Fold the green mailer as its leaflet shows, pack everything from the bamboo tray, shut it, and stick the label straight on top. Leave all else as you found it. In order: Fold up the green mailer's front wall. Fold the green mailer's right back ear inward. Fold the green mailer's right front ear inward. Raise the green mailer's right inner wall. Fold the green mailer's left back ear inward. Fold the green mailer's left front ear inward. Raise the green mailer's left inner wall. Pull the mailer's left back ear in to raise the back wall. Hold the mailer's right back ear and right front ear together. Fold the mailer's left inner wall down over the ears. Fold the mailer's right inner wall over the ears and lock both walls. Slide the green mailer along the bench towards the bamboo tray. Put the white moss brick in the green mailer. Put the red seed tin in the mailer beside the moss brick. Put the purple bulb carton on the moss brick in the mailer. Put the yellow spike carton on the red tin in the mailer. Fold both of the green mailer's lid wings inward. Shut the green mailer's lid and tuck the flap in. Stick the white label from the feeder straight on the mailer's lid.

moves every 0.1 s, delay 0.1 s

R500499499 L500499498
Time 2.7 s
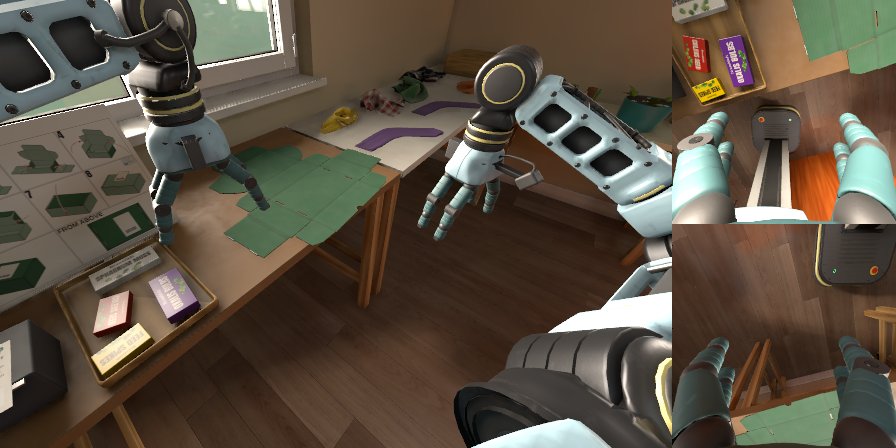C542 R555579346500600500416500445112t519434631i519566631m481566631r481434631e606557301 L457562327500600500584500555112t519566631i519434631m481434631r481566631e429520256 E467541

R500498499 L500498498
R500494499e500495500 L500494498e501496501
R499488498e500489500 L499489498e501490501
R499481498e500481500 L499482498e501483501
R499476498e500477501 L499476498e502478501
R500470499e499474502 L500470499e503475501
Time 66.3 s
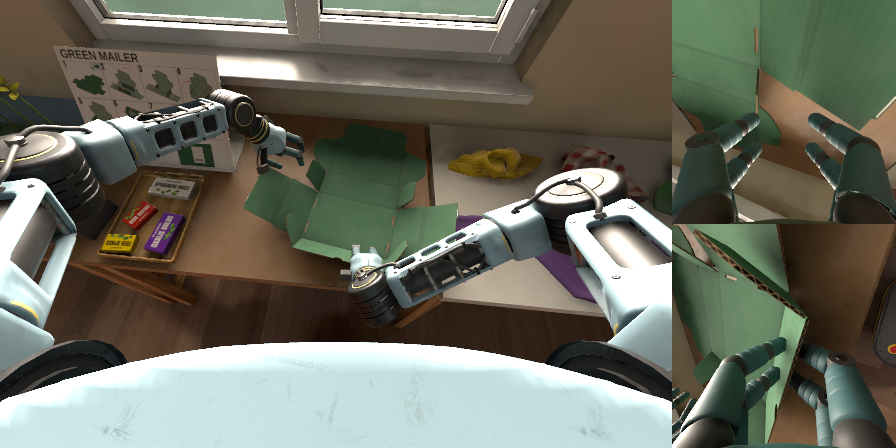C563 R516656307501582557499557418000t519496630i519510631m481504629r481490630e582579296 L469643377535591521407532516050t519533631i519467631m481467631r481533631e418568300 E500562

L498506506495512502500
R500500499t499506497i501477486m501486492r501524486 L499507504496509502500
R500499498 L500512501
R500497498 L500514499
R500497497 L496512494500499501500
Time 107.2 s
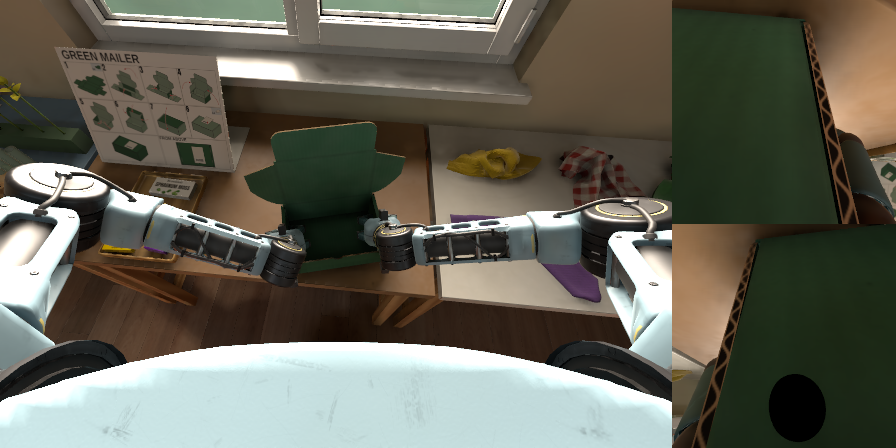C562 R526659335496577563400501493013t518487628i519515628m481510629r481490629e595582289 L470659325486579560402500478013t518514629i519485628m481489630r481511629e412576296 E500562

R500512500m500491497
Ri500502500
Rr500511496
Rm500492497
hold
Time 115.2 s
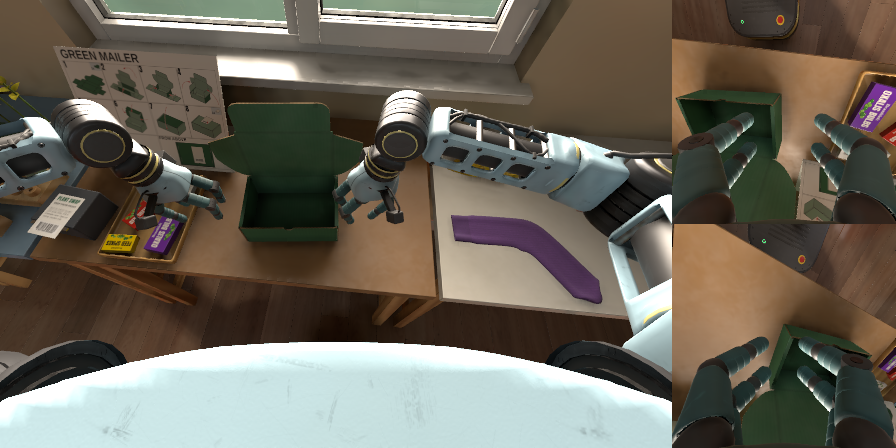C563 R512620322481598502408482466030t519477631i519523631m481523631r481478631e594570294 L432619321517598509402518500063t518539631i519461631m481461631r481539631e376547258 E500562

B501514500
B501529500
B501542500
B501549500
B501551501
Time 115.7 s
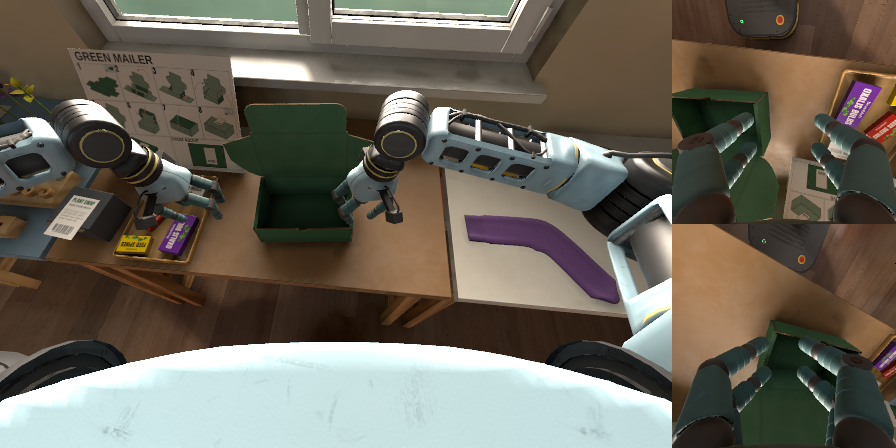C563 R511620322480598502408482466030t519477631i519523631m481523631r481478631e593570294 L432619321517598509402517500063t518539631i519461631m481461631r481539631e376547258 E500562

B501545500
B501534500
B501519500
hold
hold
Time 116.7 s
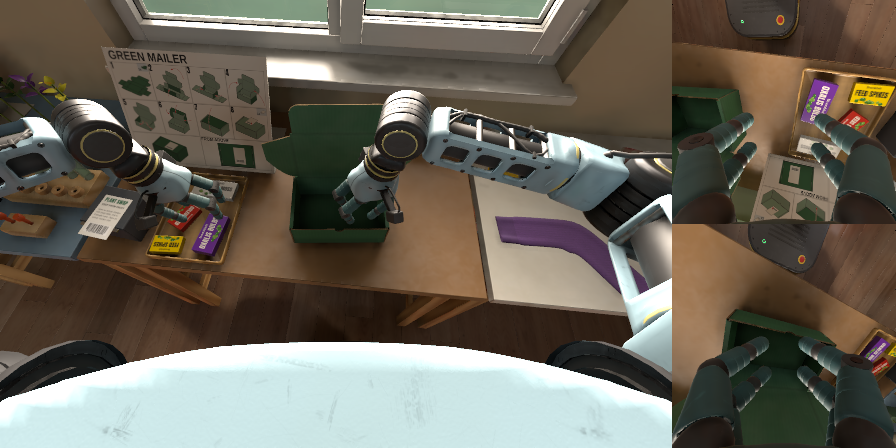C563 R512620322481598502407483466030t519477631i519523631m481523631r481478631e595570294 L432619321518598509402518500063t518539631i519461631m481461631r481539631e377547258 E500562

hold
hold
R501502499 L501502499
R500509499e499509500 L500508499e500509501
R500517499e499517500 L500517499e500516501
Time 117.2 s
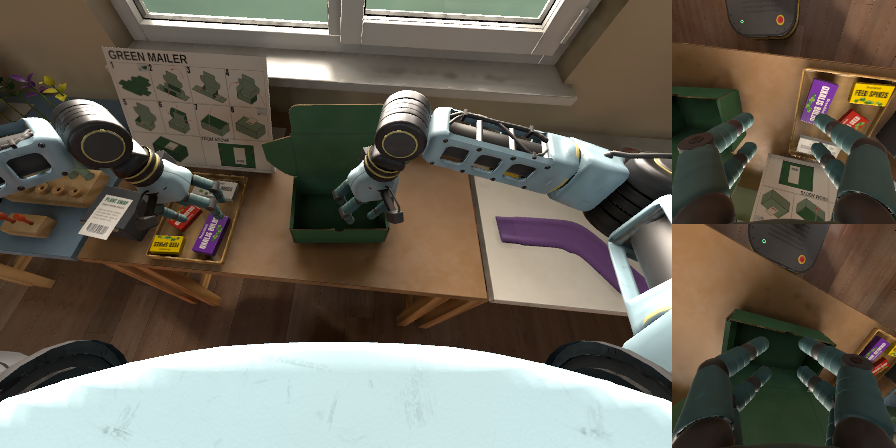C563 R512620322481598502408482466030t519477631i519523631m481523631r481478631e594570294 L432620322517598509402517500063t518539631i519461631m481461631r481539631e376547258 E500562

R501522499e500523500 L501522499e500523501
R501521499e500523501 L501521499e500523501
R501514499e500516501 L501514499e500517501
hold
hold
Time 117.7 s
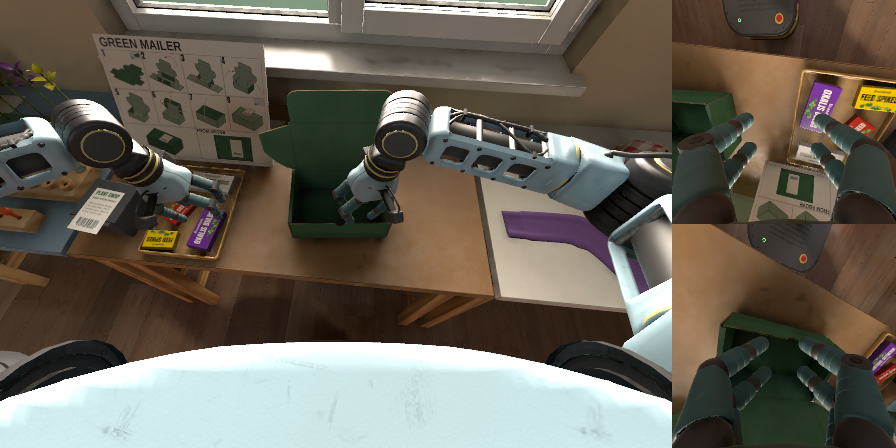C563 R512619322481598502408482466030t519477631i519523631m481523631r481478631e594570294 L432619321517598509402517500063t518539631i519461631m481461631r481539631e376547258 E500562

hold
hold
R523496505502497501500 L498504507499492501500t501503500i500497500m500497500r500503500
R545492511504493502500 L494508515498484501500
R564489515506491503500 L492511521497478501500
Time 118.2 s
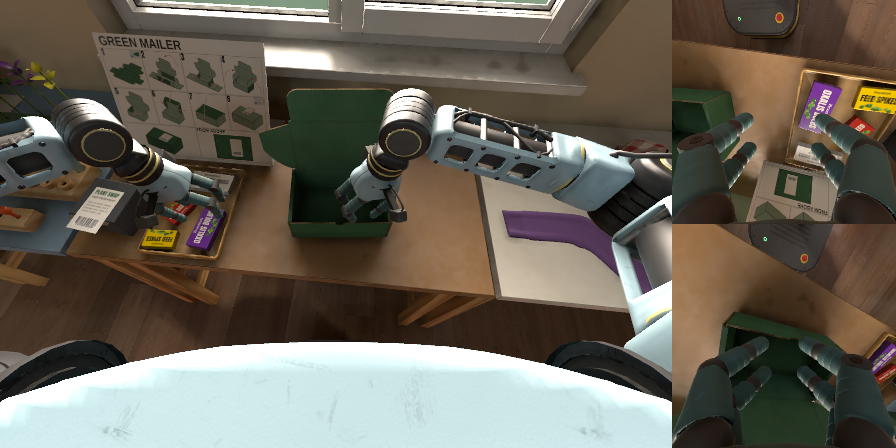C563 R520618324479598504409482462030t519477631i519523631m481523631r481478631e599569292 L431621324516598509402517490067t519542631i519459631m481459631r481541631e377547260 E500562

R571488516507490504500 L491512524497476501500t500501500
R572488517507489503500 L491512524497476502500
R571487517507489503500 L490512524497475502500
R571487517507489503500 L489512524497475502500
R568488516506490503500 L489512525497475502500
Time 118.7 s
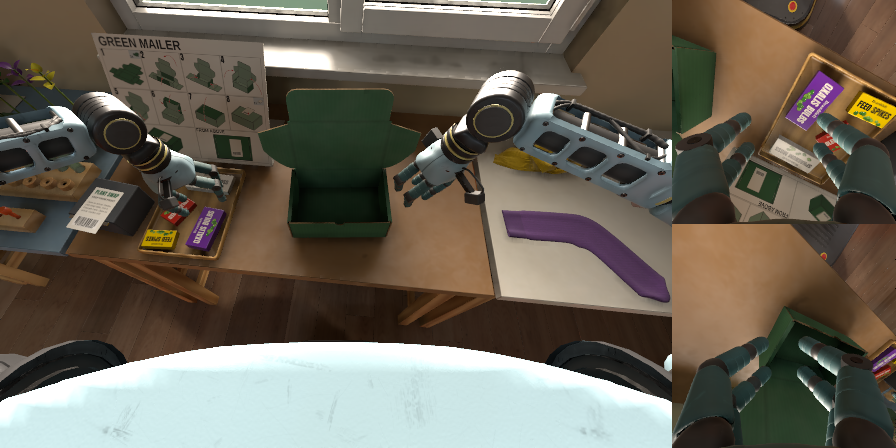C563 R545613331473596509416482449030t519477631i519523631m481523631r481478631e617563275 L427626333511599509410514459068t519542631i519458631m481458631r481542631e380547268 E500562

R549491512505493502500 L489512525497475502500e513497523
R528495506 L490512525497475502500
L489513525497475502500
L489513525497475502500
L489513524497475501500
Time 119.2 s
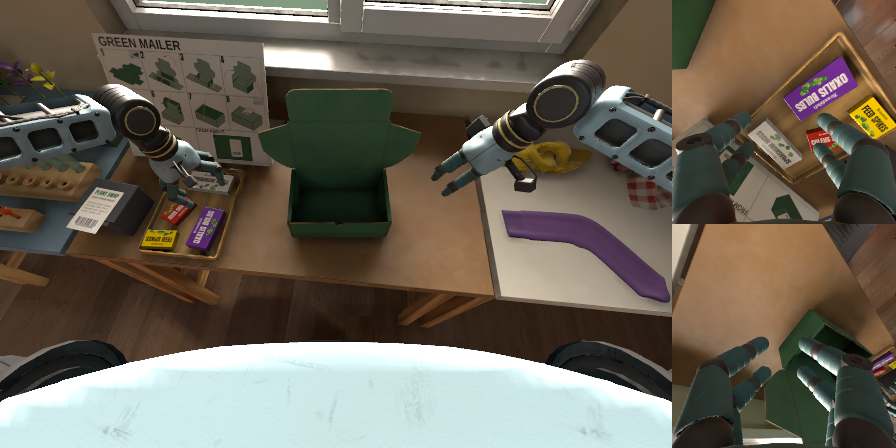C563 R557611334471595511420482443030t519477631i519523631m481523631r481478631e621560268 L422631344506600506429509430068t519542631i519458631m481458631r481542631e385547277 E500562

L489512524498476502500
L489512524498476502500
L489512524498476502500
L489512524497475502500
L489512524497475501500
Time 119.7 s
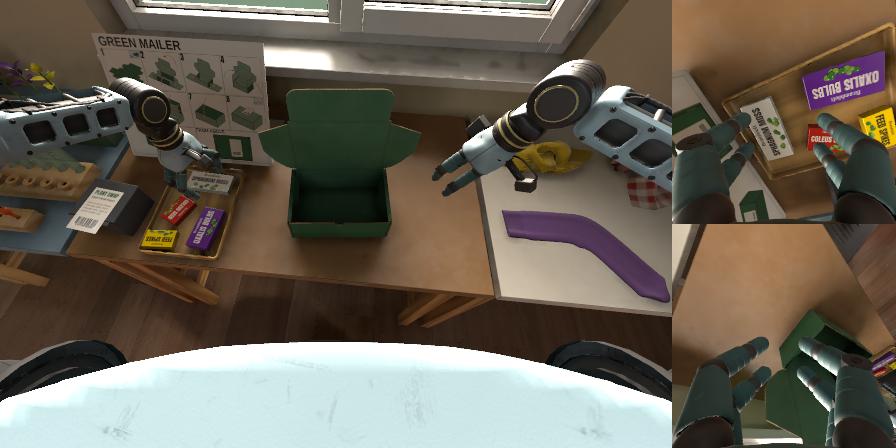C563 R557611334471595511420483443030t519477631i519523631m481523631r481478631e621560268 L417637355502600503460503408068t519542631i519458631m481458631r481542631e392550286 E500562

L490512525497475501500
L490512523498477502500
L493509516499483502500
hold
hold
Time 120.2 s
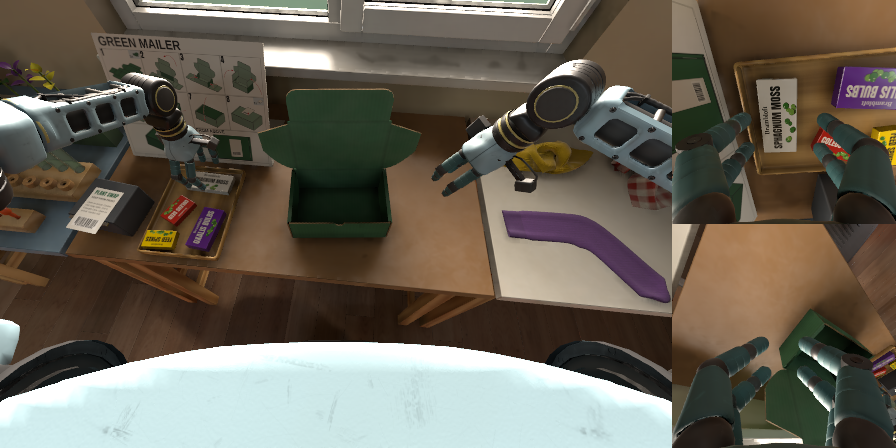C563 R557611334471595511420482443030t519477631i519523631m481523631r481478631e621560267 L414641362500600500484500401068t519542631i519458631m481458631r481542631e401555293 E500562

L499499500500499500500
L500499499
hold
hold
hold
hold
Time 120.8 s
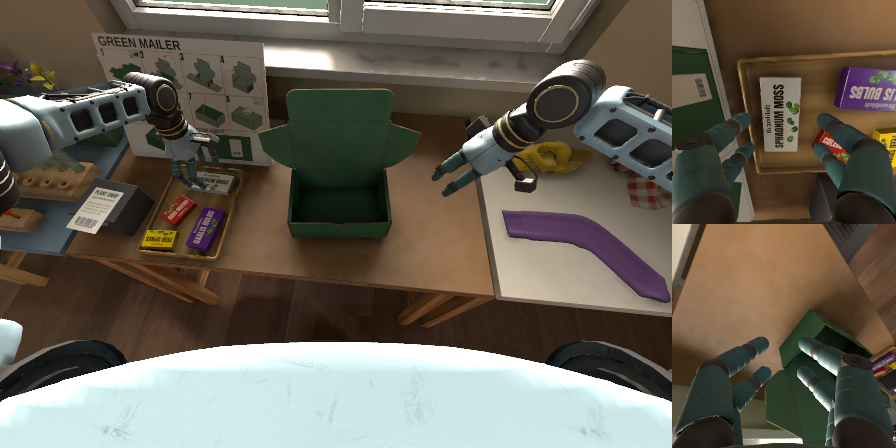C563 R557611334471595511420482443030t519477631i519523631m481523631r481478631e621560268 L414641362500600500485500401068t519542631i519458631m481458631r481542631e401555293 E500562

R501499498 L499499499
L498499499
hold
hold
hold
L500510498e505503502
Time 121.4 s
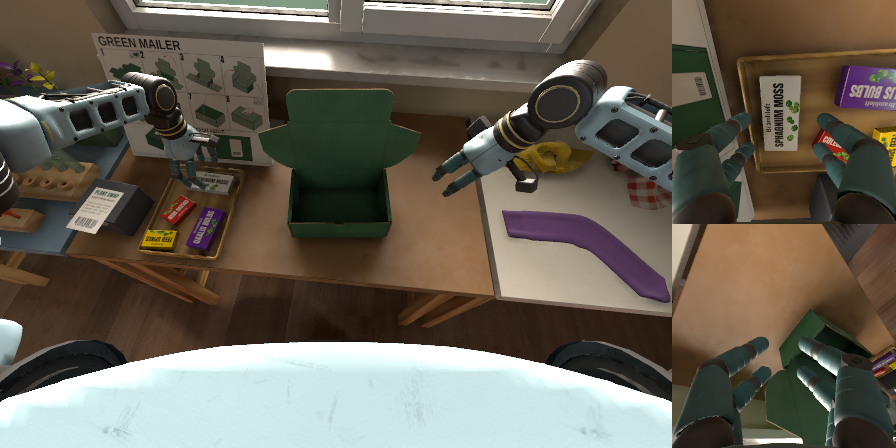C563 R558611334471595511420482443030t519477631i519523631m481523631r481478631e621560267 L414641362500600500485500401068t519542631i519458631m481458631r481542631e401555293 E500562

L500520498e509509505
L500527498
L499527498
L499525498
L500522498
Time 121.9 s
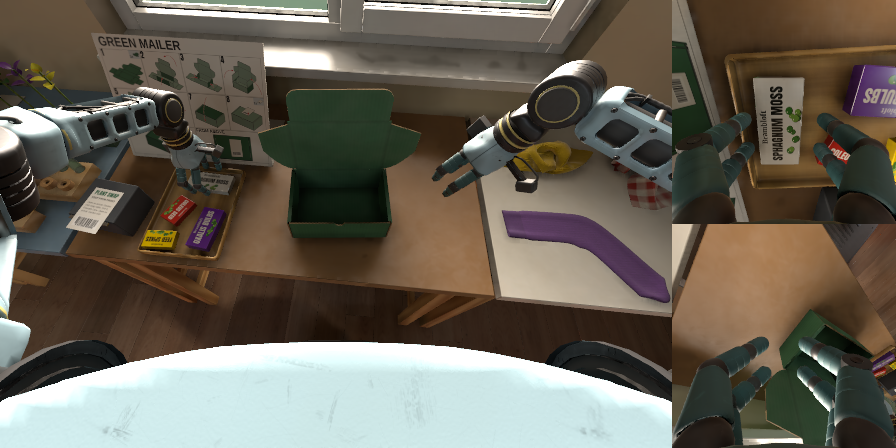C563 R558611334471595511420482443030t519477631i519523631m481523631r481478631e621560267 L413650362500600499485499401068t519542631i519458631m481458631r481542631e404560294 E500562

L500515497
L500508495
L499503492
L499501492
L499499496
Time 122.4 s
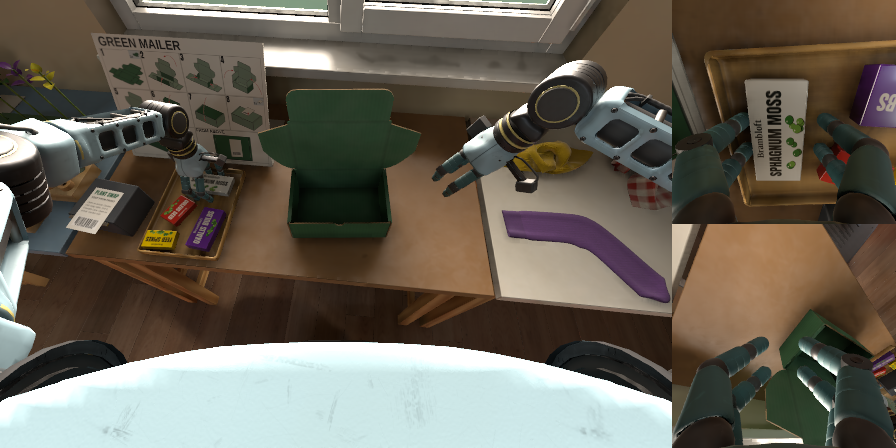C563 R558611334471595511420482443030t519477631i519523631m481523631r481478631e621560267 L413654360500600500485500401068t519542631i519458631m481458631r481542631e404561294 E500562

L500498500
L500498502
hold
hold
hold
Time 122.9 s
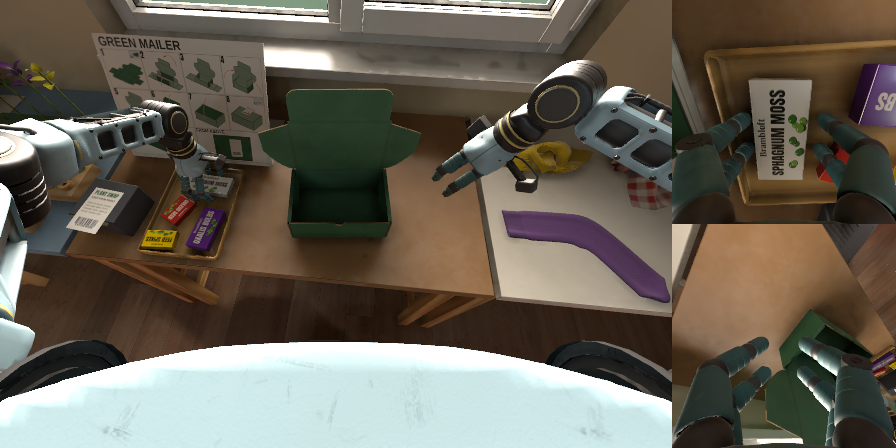C563 R558611334471595511420482443030t519477631i519523631m481523631r481478631e621560267 L413654361500600500485500401068t519542631i519458631m481458631r481542631e404562294 E500562

hold
Lt500495500i500506500m500506500r500495500
hold
Lt500495500r500495500
L500500499t500495500i500505500m500505500r500495500
Lt500495500i500505500m500505500r500495500
Lt500495500i500505500m500505500r500495500
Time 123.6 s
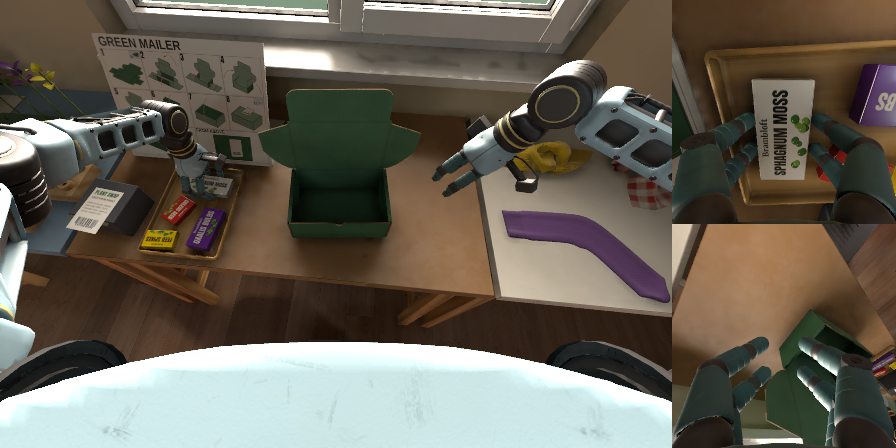C563 R558611334471595511420482443030t519477631i519523631m481523631r481478631e621560267 L413654361500600500485500401054t519535631i519465631m481465631r481536631e404562294 E500562

L500499499t500499500i500505500m500505500r500495500
Lt500499500i500502500m500502500r500498500
Lt500495499i500507499m500507499r500493499
Lt500491498i500512498m500512498r500488498
hold
L500499499
Lt500493499i500512498m500512498
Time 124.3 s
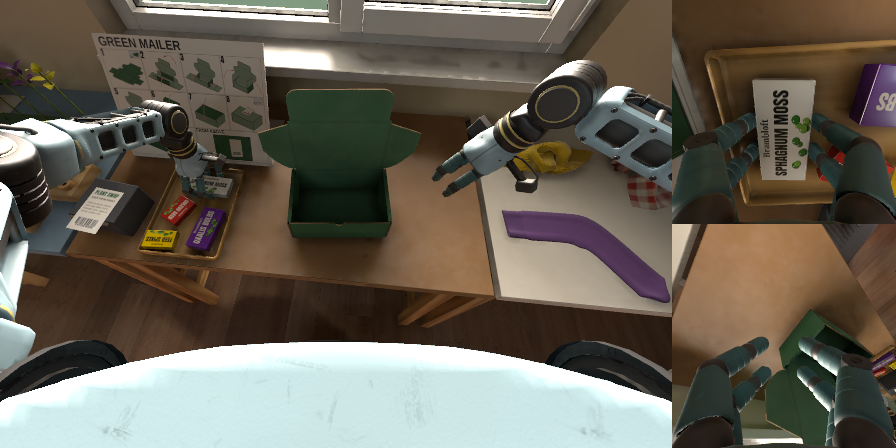C563 R558611334471595511420482443030t519477631i519523631m481523631r481478631e621560267 L413654361500600500485500401050t519532630i519467631m481467631r481533631e404562294 E500562

hold
L500493499
L500483499
L501475498
L502473497500501500500
L505476494500503500500e491484495
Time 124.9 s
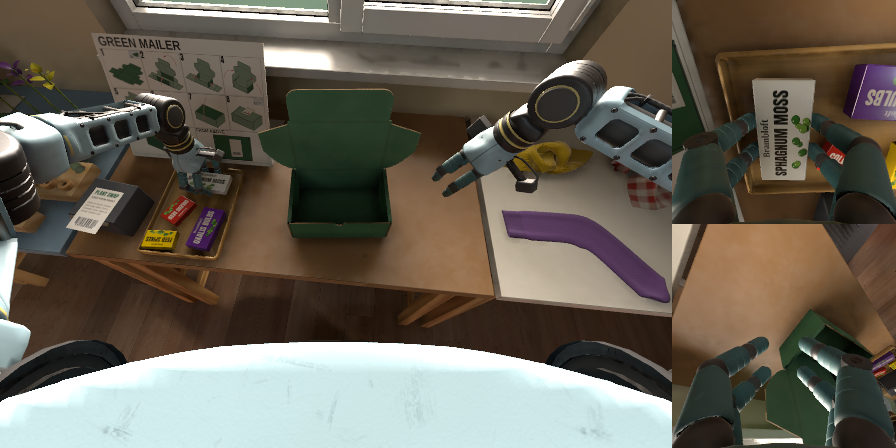C563 R558611334471595511420482443030t519477631i519523631m481523631r481478631e621560267 L414648361500600500484500401050t519532630i519467631m481467631r481533631e402558293 E500562

L509480489500506500500e490483494
L516481485500510500500
L522481481500514500500
L530480478500518500500
L536479476501520500500
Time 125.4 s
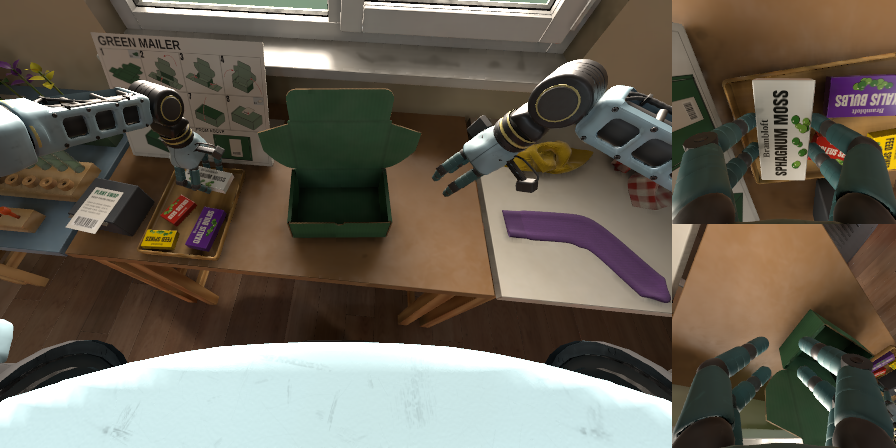C563 R558611334471595511420482443030t519477631i519523631m481523631r481478631e621560267 L420640356500600501470500405050t519532630i519467631m481467631r481533631e397551290 E500562

L543480477501522499500
L548482478500523499500e503487502
L553485480500524499500
L556487482499525500500
L559490484499525500500
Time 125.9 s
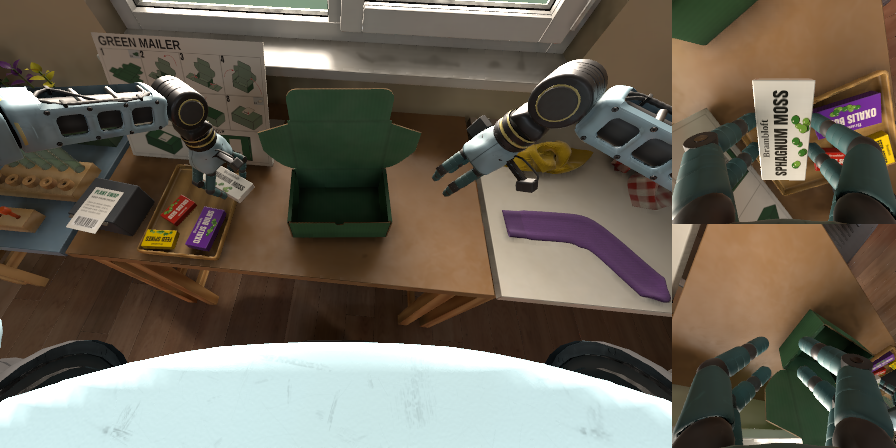C563 R558611334471595511420482443030t519477631i519523631m481523631r481478631e621560268 L439633348500600502442501419050t519532630i519467631m481467631r481533631e398546291 E500562

L562492486499525500500
L564495488500524499500e531498521
L565496489500524499500
L566497491500524500500
L567498492500524500500
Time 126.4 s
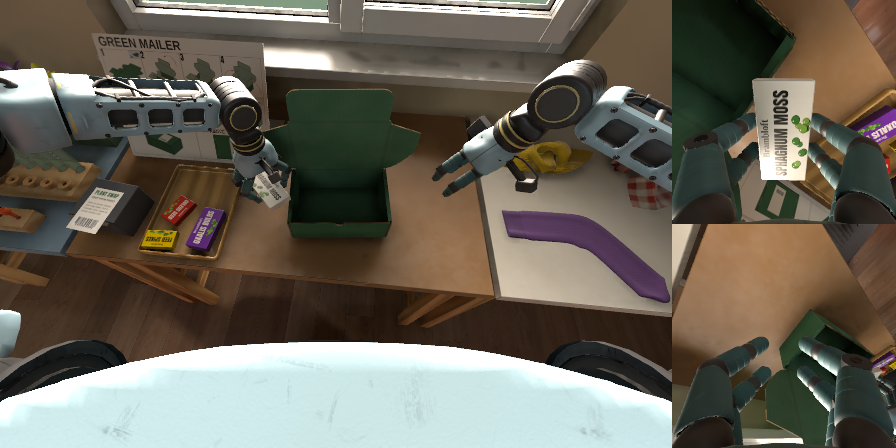C563 R557611334471595511420482443030t519477631i519523631m481523631r481478631e621560267 L465631343500600501418501443050t519532630i519467631m481467631r481533631e410546299 E500562

L567499494500524500500e549506520
L568499495500524499500e553506518
L568500496500524499500
L569500498500525500500
L569501499500524500500
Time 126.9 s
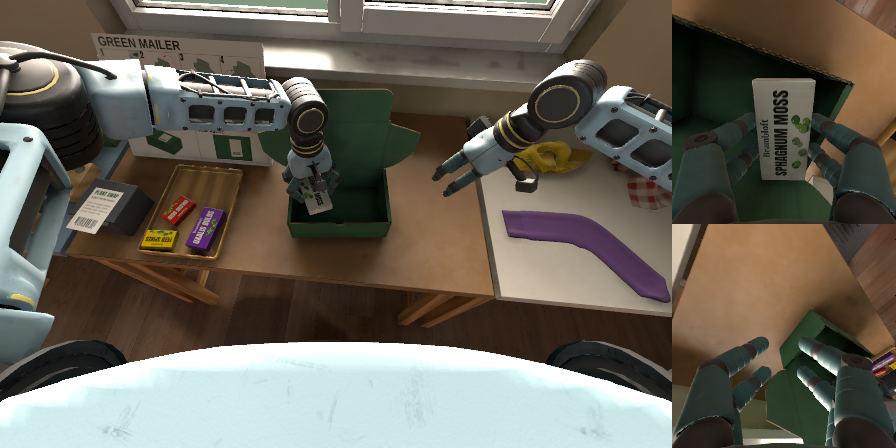C563 R557611334471595511420482443030t519477631i519523631m481523631r481478631e621560267 L493631342500600500403500474050t519532630i519467631m481467631r481533631e431548306 E500562

L570502501500524500500
L558502500500520500500e558514498
L537501500e539508497
L516500500501506499500
hold
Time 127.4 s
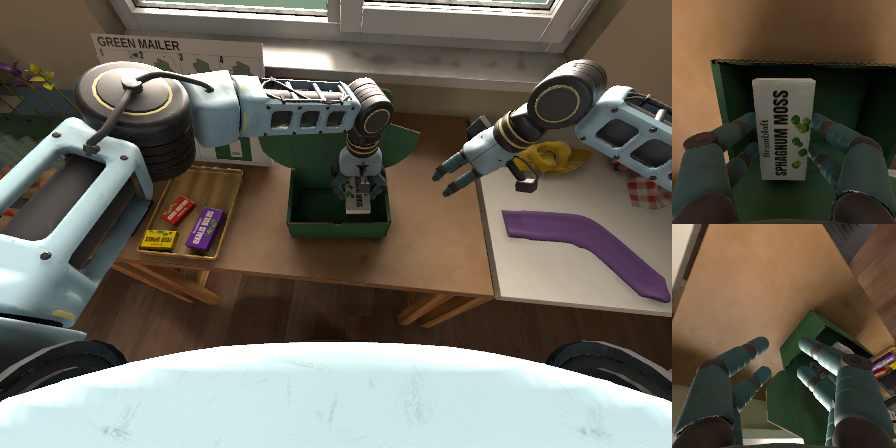C563 R557611334471595511420482443030t519477631i519523631m481523631r481478631e620560267 L513632343499600499400499499050t519532630i519467631m481467631r481533631e450553306 E500562

hold
L498499499
L499502499
L499518501
L499536504
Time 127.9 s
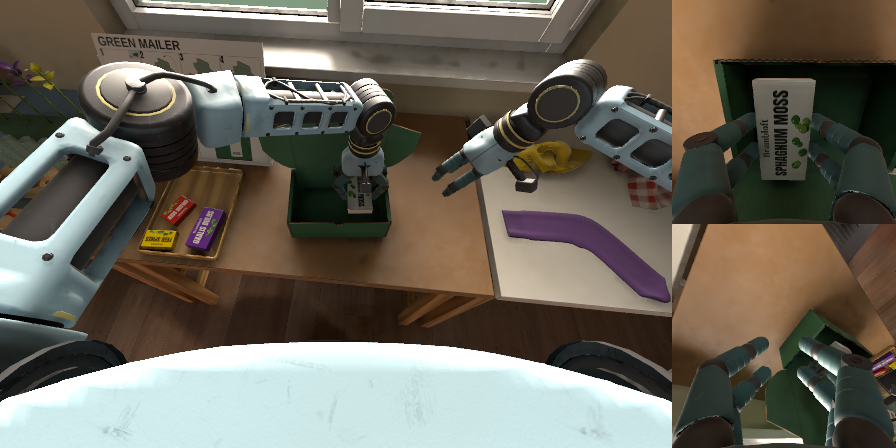C563 R557611334471595511420482443030t519477631i519523631m481523631r481478631e621560267 L513633343500600500400500499050t519532630i519467631m481467631r481533631e450554306 E500562

L499550505
L499554504
L499546501
L499534499
L498519499
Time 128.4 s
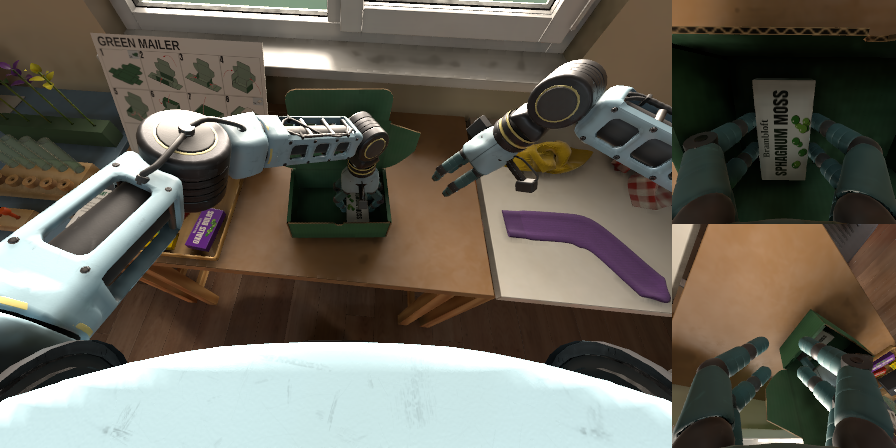C563 R557611334471595511420482443030t519477631i519523631m481523631r481478631e621560267 L513652345500600499400500499050t519532630i519467631m481467631r481533631e457566303 E500562

hold
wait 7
L498499499
hold
hold
hold
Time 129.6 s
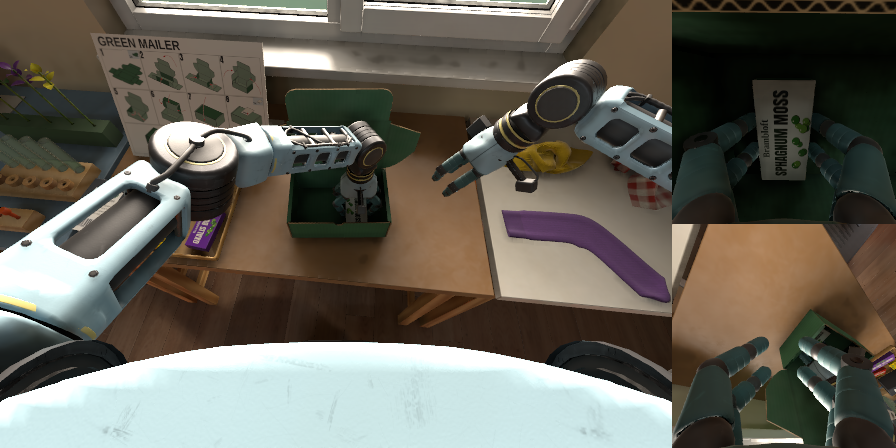C563 R557611334471595511420482443030t519477631i519523631m481523631r481478631e621560267 L513654345500600500400500499050t519533631i519467631m481467631r481533631e457568302 E500562

Lt500496500i500509499m500509499r500492499
Lt500499500i500503500m500503500r500497500
Lt500501500i500499500m500499500r500501500
Lt500503500i500497500m500497500r500503500
Lt500505500i500495500m500495500r500505500
Lt500506500i500494500m500494500r500506500
Lt500504500i500496500m500496500
Lr500502500
hold
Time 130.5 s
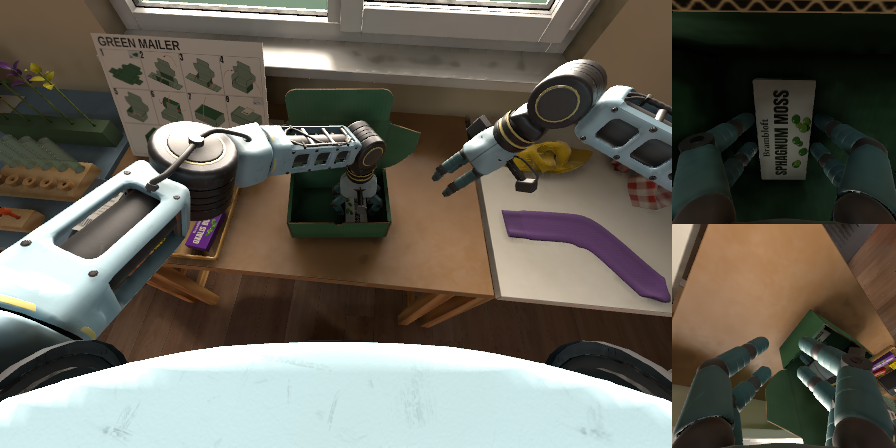C563 R557611334471595511420482443030t519477631i519523631m481523631r481478631e621560267 L513654345500600500400500499063t519540631i519460631m481460631r481540631e457568302 E500562

hold
L499496498
L499481497e496485505
L499464496
L499455496
L499457495
L499464496
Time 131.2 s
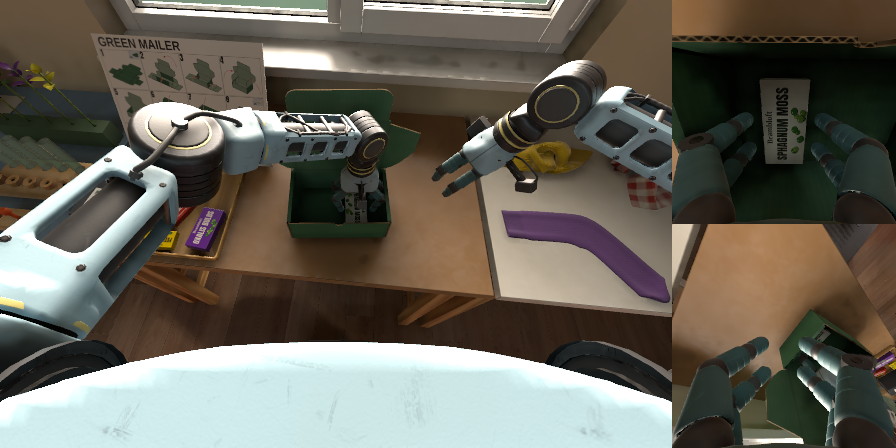C563 R557611334471595511420482443030t519477631i519523631m481523631r481478631e621560267 L513644344500600500400500499063t519540631i519460631m481460631r481540631e453559305 E500562

L497471496
L490479497500502500500
L481484497
L471488496500503500500e471488503
L462488495499504500500e464486502
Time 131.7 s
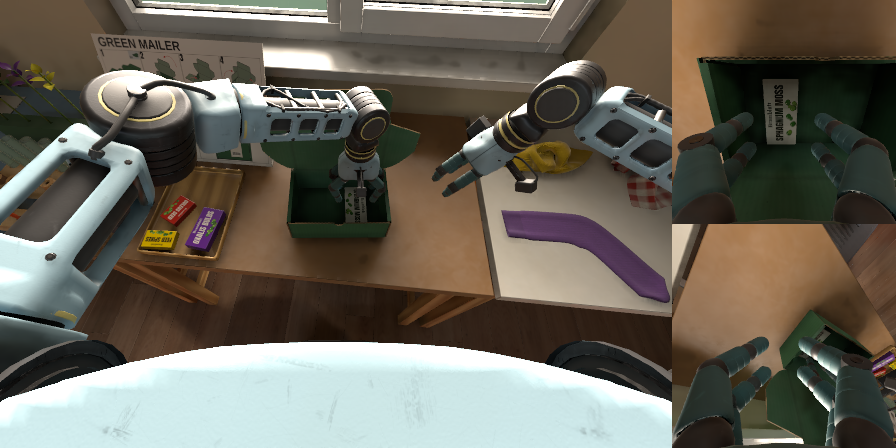C563 R557612334471595511420482443030t519477631i519523631m481523631r481478631e621560267 L510634343500600501400500500063t519540631i519460631m481460631r481540631e445553306 E500562

L451488495499506500500e455483500
L443486494499507500500
L434486494499507501500
L430487494500508501500
L427489496500509500500e441488482
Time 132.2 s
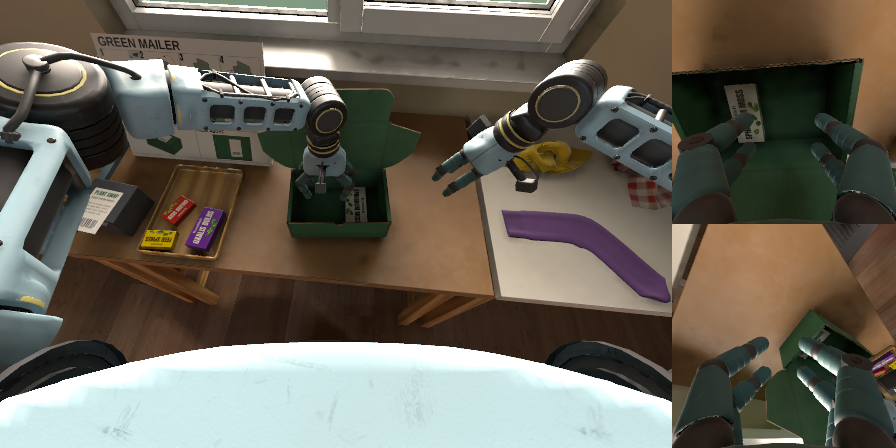C563 R557611334471595511420482443030t519477631i519523631m481523631r481478631e621560267 L489629341500600500400500509063t519540631i519460631m481460631r481540631e424547304 E500562

L426492497500509500500
L425496498499510500500
L425499499499510501500
L425504500499511501500e457499472
Re499498502 L425507501499511501500
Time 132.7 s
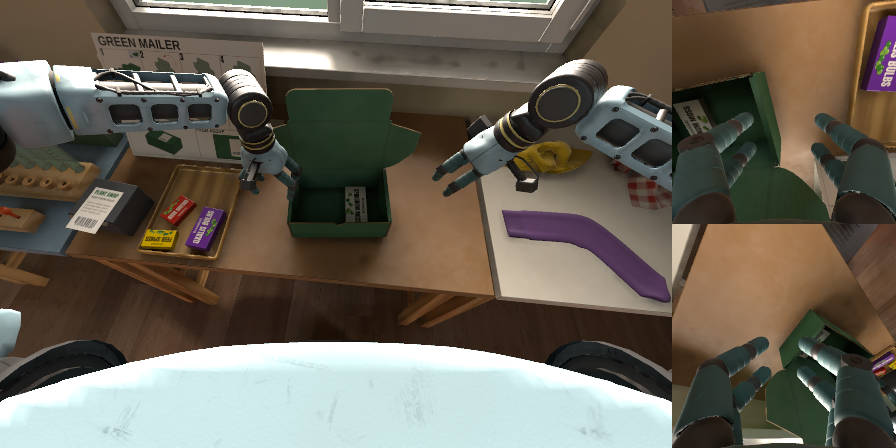C563 R558611334471595511420482443030t519477631i519523631m481523631r481478631e621560267 L457627340501600500403501523063t519540631i519460631m481460631r481540631e402544294 E500562

L425510502500510501500
L426512502500510501500
L427515501500510501500
L427516500500510501500
L428518500500510501500
